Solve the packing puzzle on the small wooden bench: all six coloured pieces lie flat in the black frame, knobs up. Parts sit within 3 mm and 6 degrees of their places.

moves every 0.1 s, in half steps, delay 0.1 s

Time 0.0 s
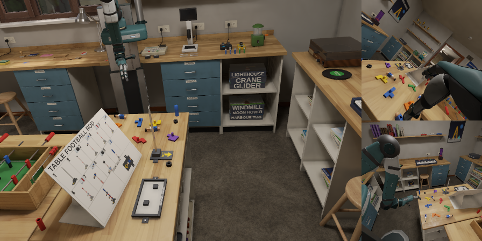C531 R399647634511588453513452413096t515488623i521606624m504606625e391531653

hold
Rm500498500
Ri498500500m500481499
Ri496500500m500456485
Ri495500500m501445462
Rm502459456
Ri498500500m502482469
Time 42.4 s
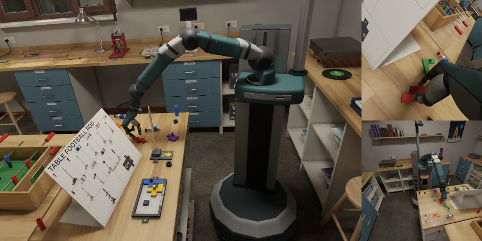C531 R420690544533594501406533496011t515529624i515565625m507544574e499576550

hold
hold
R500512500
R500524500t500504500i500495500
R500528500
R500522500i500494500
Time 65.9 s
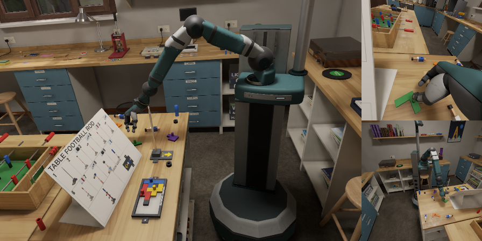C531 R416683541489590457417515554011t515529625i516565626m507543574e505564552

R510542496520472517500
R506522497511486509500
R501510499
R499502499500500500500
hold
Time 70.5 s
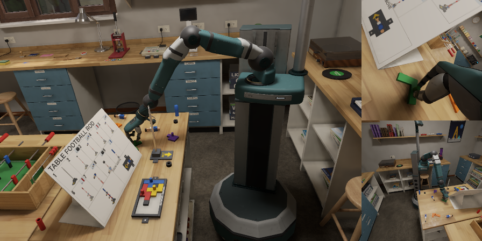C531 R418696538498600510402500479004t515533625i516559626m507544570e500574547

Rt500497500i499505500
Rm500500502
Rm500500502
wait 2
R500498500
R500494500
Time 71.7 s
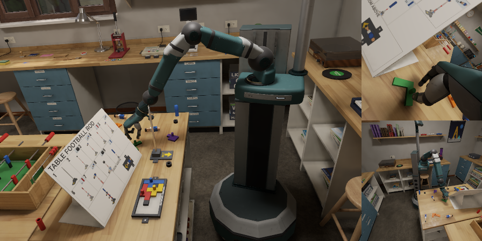C531 R418691538499600501400499491012t515528625i515565626m506544574e502570548

R500502506477532499500
R500504503487516498500
hold
R500500500500500500500
hold
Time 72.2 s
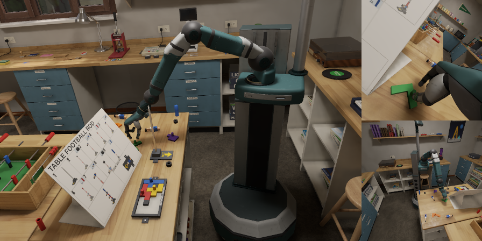C531 R417690538498599485401500514012t515528625i515565626m506544574e502570549

hold
hold
R503512497497504500500
R504524496496506501500t500506500i500493500
R502528496
R500524497t500506500i501492500
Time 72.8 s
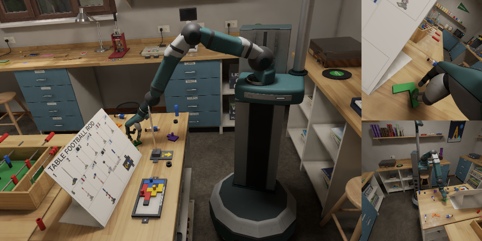C531 R418693538497599483401500516007t515531625i515562626m506544574e501571549

R501514499t500505500i501492500
Rt500502499i500496499
R500502500500500500500t501503499i501494498m500500498
R500502500m501500497
R499502499507490499500i501496498
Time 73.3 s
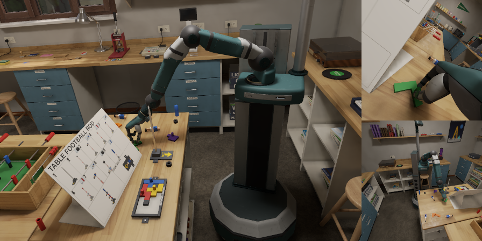C531 R418696537497598483401500516003t515533625i516557626m506544573e500573549

R500500497516480499500t500504499m500500497
R500500494524466500500
R499500493533456500500
R500500492535450503500
R502500493535452506500
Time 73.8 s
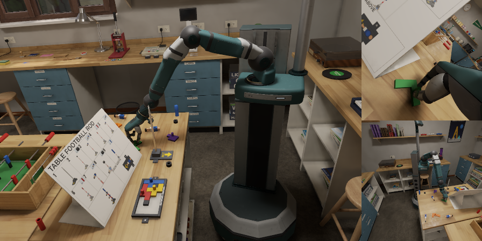C531 R418696537499600502401500489003t515533625i516557626m506544570e500574547

R503500494528460507500
R502498496518474505500
R500492497507492502500
R500486500494508497500
R500480503483524493500
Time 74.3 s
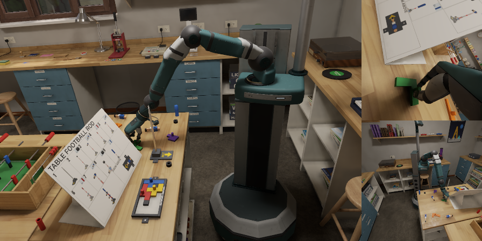C531 R418695537493598518406500465003t515533625i516557626m506544570e500573546

R497476506476532495500
R498484504483524496500
hold
hold
hold
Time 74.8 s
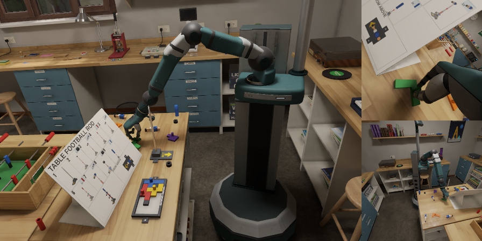C531 R418692537499600507402500482003t515533625i516557626m506544570e502570547

R500478500
R500452500
R500418500
R500396500
R500378500
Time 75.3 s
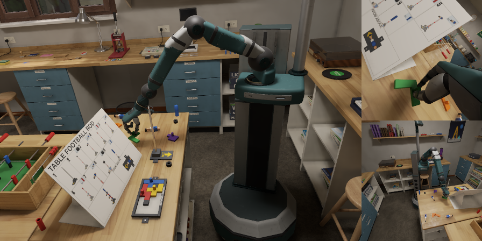C531 R418679537498600507402500482003t515533625i516557626m506544570e505564547

R503376494
R507388469500494500500
R512410438500488500500
R516456407500484497500
R521500386500480497500
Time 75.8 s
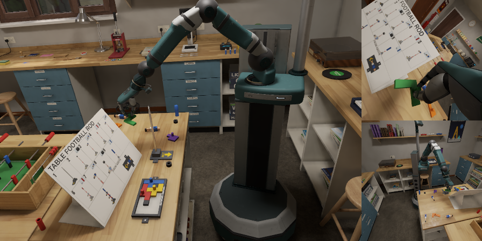C531 R420652528498600507403499477003t515533625i516557626m506544570e518548546

R523526377500478500500
R524532374500478500500
R525532372500478500500
R525534372499478501500
R525534372499478501500
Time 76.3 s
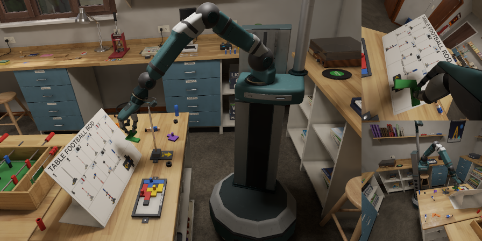C531 R425658497497600507409500458003t515533625i516557626m506544570e517551534

R526532374500480500500
R526532374500480500500
R526532374499480501500
R526532374499480501500
R526534374499480501500
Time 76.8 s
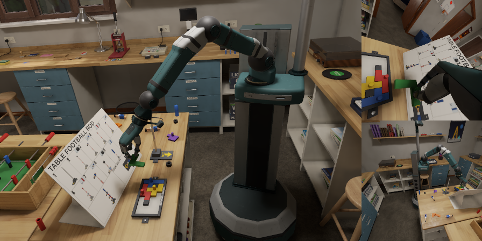C531 R431667465496600506419500441003t515533625i516557626m506544570e516560519

R526540377499482501500
R523548385499484501500
R519564410499488501500t501504498i500497499m500500499
R513576440499492501500
R507570472
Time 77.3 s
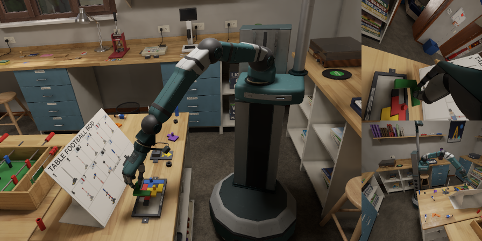C531 R436680437495600505428500430003t515533624i516557626m506544570e515577504

R502552490
R501528499
R503510500500500500500
R500500500
hold
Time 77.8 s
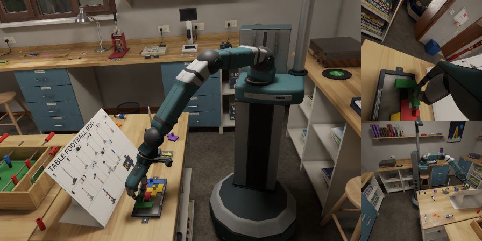C531 R437690435495600505429500430003t516533624i516558626m506544569e514587501

hold
hold
R503498500503492506500
R503498500504486510500
R501498499502490509500
hold
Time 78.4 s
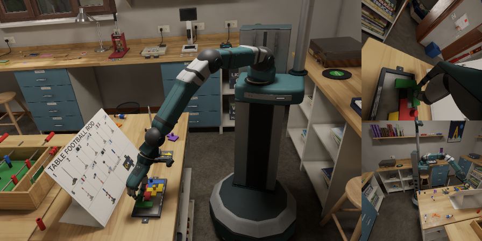C531 R437689435490599506433498426003t516533624i516558626m506544569e514586501

R500502500
R500506500
R500506500
R500506500
R501504499
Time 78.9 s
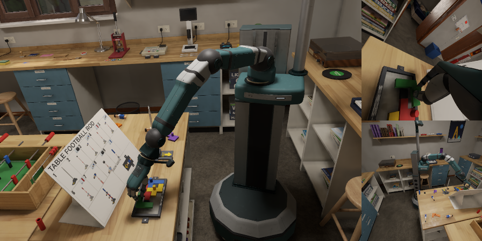C531 R437690435489599506434497425003t516533624i516558626m506544569e514587501

R501504499
R500504497501498501500
R500506497503496500500
R501506499504496502500
R501506499503494503500
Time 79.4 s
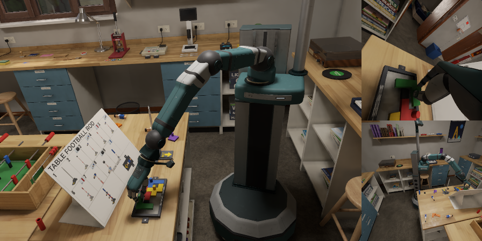C531 R437692434489599507435498424003t516533624i516558626m506544569e514588501

R503506500
R503506500500500500500
R501504501499504499500
R500504503497506497500
R500500503
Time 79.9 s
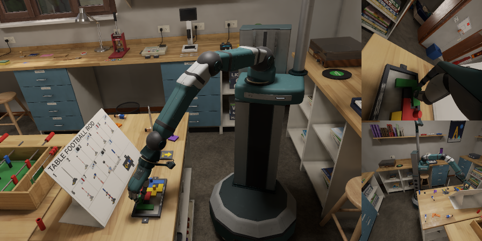C531 R437693434488599507435498424003t516533624i516558626m506544569e514589500

R499496501499502499500
R497498503499502499500
R496504504497504500500
R498508504
R500508503
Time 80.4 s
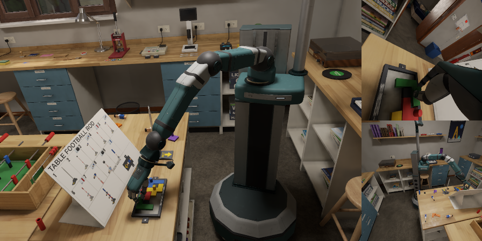C531 R437694435489599506433497426003t516533624i516558626m506544569e514589501

R500506500t500503500
hold
hold
hold
R500494500
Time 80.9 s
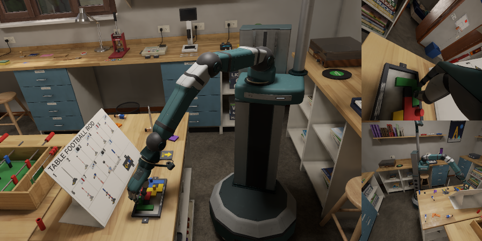C531 R437695435489599506433497426003t516533624i516558626m506544569e514590501

R500492500
R500496503
R498502504500502500500
hold
R499502501
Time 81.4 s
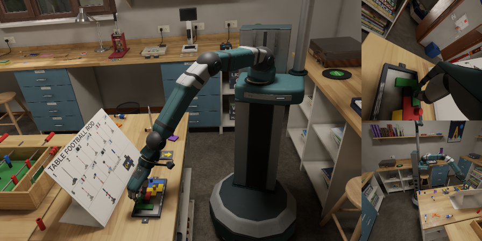C531 R437694436489599506433497426003t516533624i516558626m506544569e514589501

R499504501
R499506501
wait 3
Rt499502500i500498500
Rt500501500i500499500
Rt500498500i500502500
R500500500t500496500i499504500
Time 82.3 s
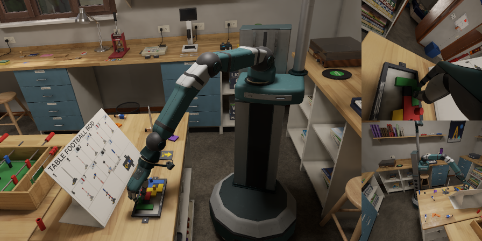C531 R437695436489599506433497426004t516532625i516558626m506544569e514590501

Rt500494500i499508500m500500501
Rt500496500m500500502
Rt500499500i500504500m500500502
Rm500500502
Rt500501500m500500502
Rm500500502
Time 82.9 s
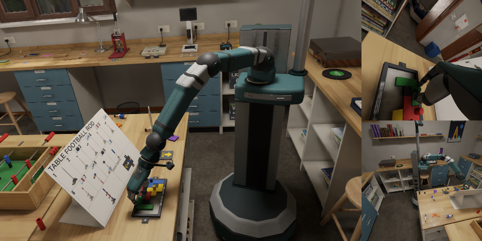C531 R437695436489599506433497426012t515528625i515565626m506544572e514590501

R500486500m500500502
R500464500
R507436510502504493500
R514412528504512483500
R522400548504522475500
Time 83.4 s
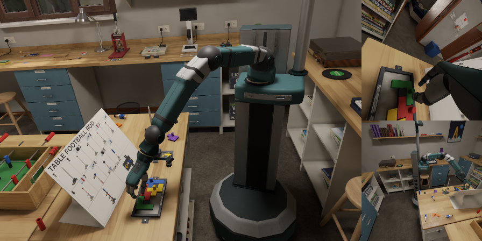C531 R438685437493600507431500428012t515528625i515565626m506544574e515584502

R531398567507530466500
R525412588508536464500
R510430607506540468500
R488454621503540476500
R469478627501540486500
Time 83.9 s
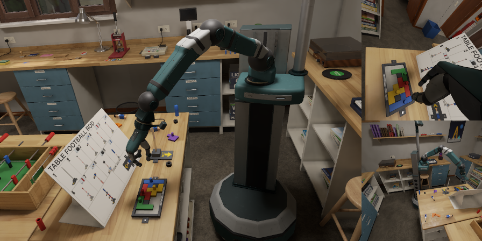C531 R443663458521597508415522451012t515528625i515565626m506544574e519562512

R458494630498536491500
R454500631497536494500
R453500634497536497500
R453500634497536497500
R452500632497534497500
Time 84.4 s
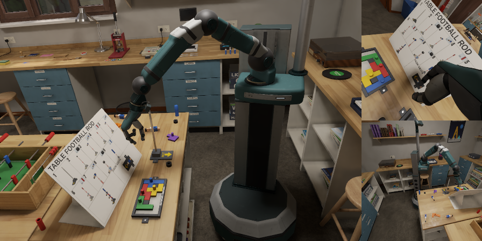C531 R433662491528596497405526481012t515528625i515565626m506544574e515556527

R452500632496534498500
R454504631496534501500
R451508628497532503500
R445518625497528506500
R441530620498526510500
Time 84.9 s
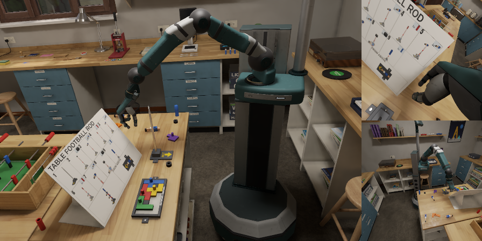C531 R421663524525596485404526510012t515528625i515565626m506544574e510557542

R437536616498522513500
R436540611499518514500
R436544609501516516500
R436546609502516517500
R435546610502516517500
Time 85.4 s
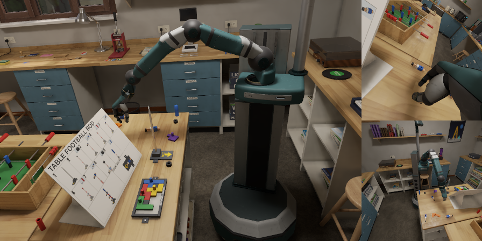C531 R404673553511598481405516528012t515528625i515565626m506544574e502569555

R435544610502516517500
R436546606502514517500
R438546602503512516500
R450546582504510513500
R467544554501506510500
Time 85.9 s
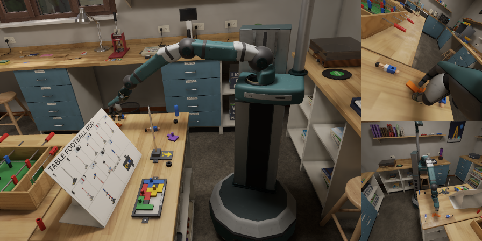C531 R387685580496598482408504540012t515528625i515565626m506544574e495591567

R483534526501504507500
R494516508
R500504503
hold
hold
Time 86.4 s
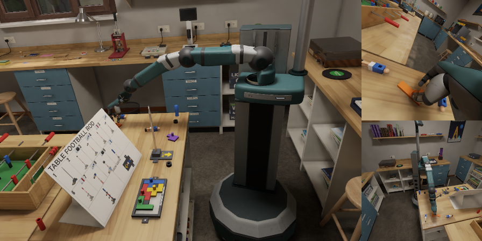C531 R384690585492598483409500542012t515528625i515565626m506544574e495603570

hold
R500512500
R499524501t499506500i500494500
R499528501
R500524500t500506500i501493500
R501514499t500506500i501493500
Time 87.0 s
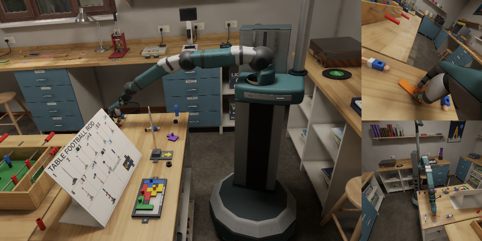C531 R384695585492598483409500542004t515533625i516560626m506544574e494607570

Rt500504500i500498500
Rt501505498i501495498
Rt501507497i501492497m500500497
R500494500
R500486500t501508498i501491498m500500497
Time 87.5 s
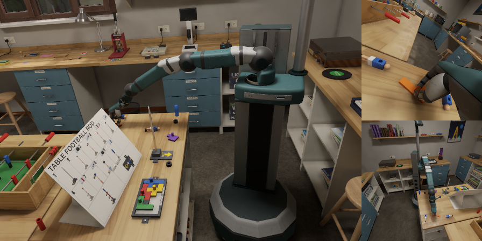C531 R384696585492598483409500542002t515535624i516558626m506544572e494608570

R500474500m500500497
R500470500m500500497
R500478500
R500492500m500500497
hold
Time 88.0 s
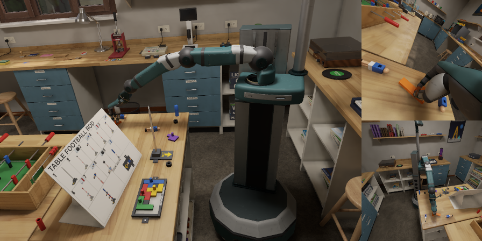C531 R384691585492598483409500542002t515534625i516558626m506544568e495603570

hold
R510488505494508497500m500500498
R521476508486518494500
R535468512477534489500
R546468512467546484500
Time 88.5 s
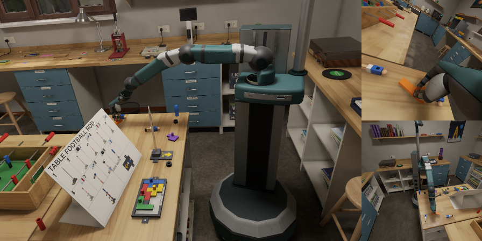C531 R386687586493597477414506550002t515534625i516558626m506544565e495599570

R550474501463556480500
R547484487461558478500
R547494474463560477500
R544500463466562474500
R543502456470564473500
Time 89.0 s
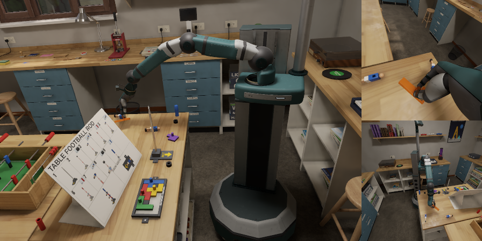C531 R399682582490586450452539579002t515534625i516558626m506544565e497586571

R541506450475564472500
R540508445479564471500
R540512437482566468500
R539514430486566467500
R538514425493566466500
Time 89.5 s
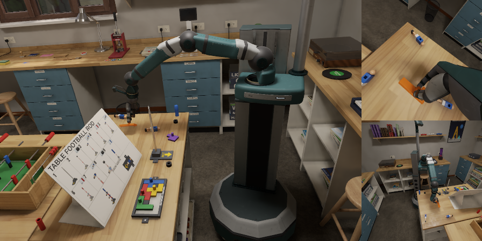C531 R409684568477579443514561578002t515534625i516558626m506544565e497583565

R537516424498566464500
R535516423503566465500
R535516420510564464500
R534518421515560465500
R527524435517548471500
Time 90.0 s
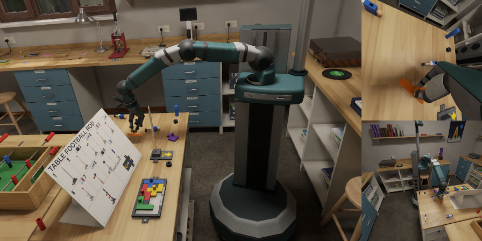C531 R418688548473588461572546553002t515534625i516558626m506544565e495589554

R521530454515534481500
R511532477509520489500
R505530493t500506499i501493498
R501520501t500502499i500498499
Rt501500499i500502500
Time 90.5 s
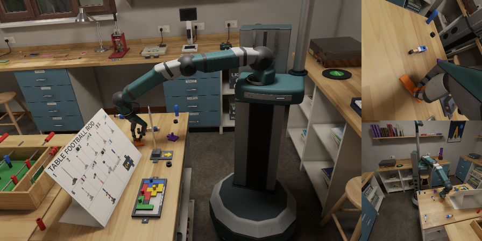C531 R421695540477594475587532539003t514532625i516556626m506544565e493605546

Rt501499499i500505500
Rt500497499i499506500
Rt500494500i499510500m500499503
Rt500495500i499506500m500498504
Rt501499500m500500507
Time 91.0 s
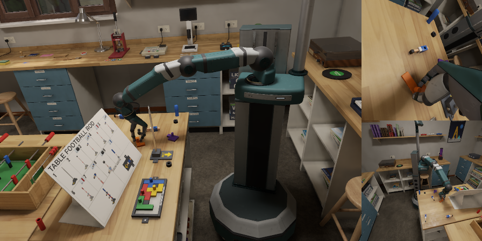C531 R422696541477594474587532539012t515528624i515565626m506544567e493605546

Rt500501500i500499500
Rt500502500
R500494500m500500502
R501478501497494503500i500499499m500500502
R503460506494484508500
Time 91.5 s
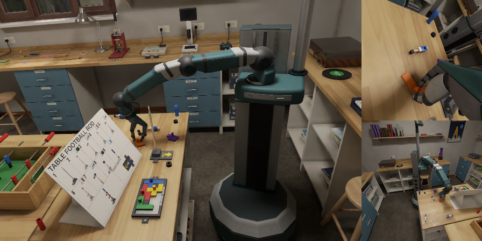C531 R422695541477594474586532539011t515528624i515565626m507543573e493605546

R504454513486466518500
R507458520483448526500
R506466522484438533500
R506472519488434535500
R502484511493432534500
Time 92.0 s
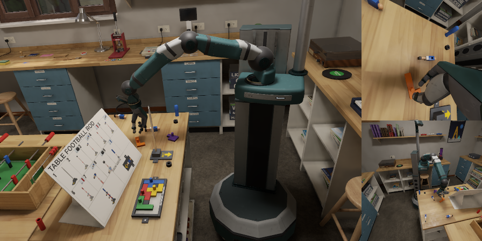C531 R422685544473584453556554563011t515528624i515565625m507544574e498580550

R501494507498430534500
R497502503504430534500
R496506498507430534500
R495510494511432533500
R496512493517432533500
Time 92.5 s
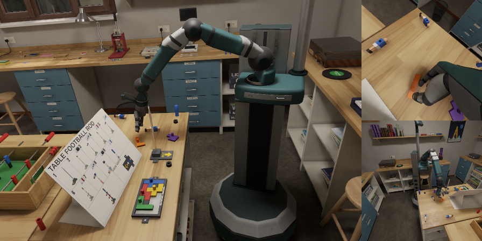C531 R422684544484578440490559580011t515528624i515565625m507544574e503567553

R495510491520432534500
R496510490524434535500
R496510490528436534500
R498510489529438533500
R499510487532442533500
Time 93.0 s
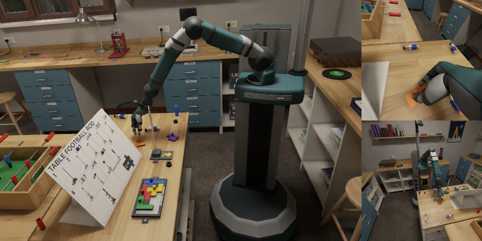C531 R421687543493587451430531564011t515528624i515565625m507544574e504566553

R499510487534446531500
R499512490527458524500
R500512492520472517500
R500508494510486508500
R500502497503496503500
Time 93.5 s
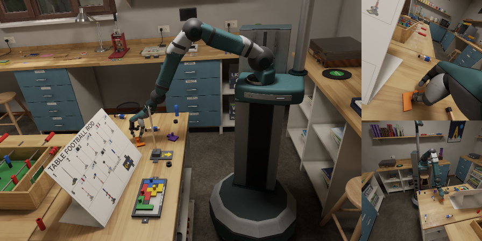C531 R421690541489595470407500536011t515528624i515565625m507544574e503567551

hold
hold
hold
R500512500497502500500
R499524501496504501500t500505500i500496500
R499528501
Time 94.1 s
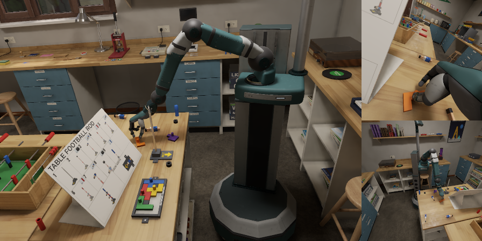C531 R421691541488595470407500536011t515528624i515565625m507544574e502568551

R499524499t500505500
R500514500t500505500i500496500
Rt500505500
Rt500503500i501496500
R500500500t500503499i500497499m500500499
